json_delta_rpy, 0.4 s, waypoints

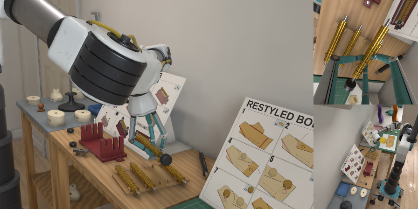R 435 -199 74, 27 4 -96, 96 0 27, 0, tips 0 -6 195, 3 1 195, -4 1 195. Camera 3 -1041 500, 44 85 -28, 89 -45 3

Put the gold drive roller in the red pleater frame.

{"arm": {"position": {"x": -18.1, "y": 83.0, "z": 43.1}, "rotation": {"roll": 1.3, "pitch": -16.7, "yaw": 2.5}, "thumb": {"thumb_x": 0.0, "thumb_y": 2.4, "thumb_z": 0.0}, "index": {"index_x": -7.6, "index_y": -4.4, "index_z": -1.8}, "middle": {"middle_x": 8.4, "middle_y": -3.9, "middle_z": -2.0}}}
